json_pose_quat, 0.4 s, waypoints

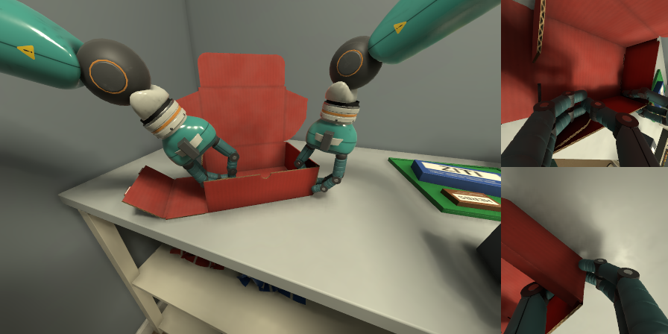R 521 -148 853, 5 7 -100, -55 -83 -9, 4, tips 0 -19 147, 12 0 138, -12 4 145. L 501 45 882, 28 -52 -81, 21 -79 58, 0, tips 0 4 144, 12 -4 146, -12 -5 146. Base. Head 0 28. Camera 199 0 1067, 88 0 -47, 0 -100 0
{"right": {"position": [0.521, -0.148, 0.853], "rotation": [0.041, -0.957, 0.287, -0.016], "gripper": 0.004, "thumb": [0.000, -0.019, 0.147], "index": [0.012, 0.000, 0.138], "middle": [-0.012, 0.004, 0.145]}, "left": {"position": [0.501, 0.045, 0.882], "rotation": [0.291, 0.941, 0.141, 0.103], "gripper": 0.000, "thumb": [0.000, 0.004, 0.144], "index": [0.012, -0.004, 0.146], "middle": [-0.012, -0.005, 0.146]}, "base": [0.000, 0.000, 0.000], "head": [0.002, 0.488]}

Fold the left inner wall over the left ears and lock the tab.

{"right": {"position": [0.520, -0.148, 0.847], "rotation": [0.037, -0.959, 0.282, -0.010], "gripper": 0.000, "thumb": [0.000, -0.011, 0.145], "index": [0.012, -0.009, 0.133], "middle": [-0.012, 0.004, 0.144]}, "left": {"position": [0.519, 0.081, 0.882], "rotation": [0.290, 0.940, 0.146, 0.104], "gripper": 0.046, "thumb": [0.000, 0.033, 0.145], "index": [0.012, -0.032, 0.147], "middle": [-0.012, -0.032, 0.147]}}
